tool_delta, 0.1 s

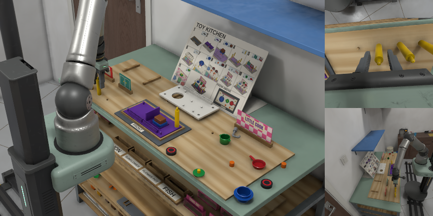R -281 1029 1767, 0 100 0, -64 0 77, 40. Base. Camera 1094, 0 55 84, 100 0 0

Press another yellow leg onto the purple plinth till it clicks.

R500500503500500500500 B500500500
